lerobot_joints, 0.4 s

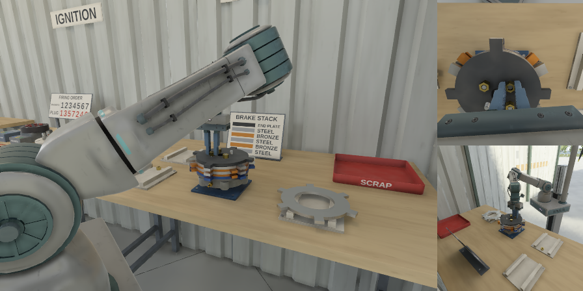R joints 7 65 79 86 -64 82 -139, 536 320 134, 0 0 -100, -55 83 0, 16. Torso joints 510. Base. Camera 89 -332 370, 57 78 -27, 81 -59 -2
{"j1.pos": 7.1, "j2.pos": 65.2, "j3.pos": 78.6, "j4.pos": 85.8, "j5.pos": -63.9, "j6.pos": 81.5, "j7.pos": -139.2, "grip.pos": 15, "t1.pos": 510.5, "forward.pos": 0.0, "left.pos": 0.0, "turn_left.pos": 0.0}

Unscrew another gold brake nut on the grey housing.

{"j1.pos": 7.2, "j2.pos": 64.4, "j3.pos": 77.6, "j4.pos": 86.2, "j5.pos": -63.4, "j6.pos": 80.4, "j7.pos": -133.3, "grip.pos": 0, "t1.pos": 510.6, "forward.pos": 0.0, "left.pos": 0.0, "turn_left.pos": 0.0}
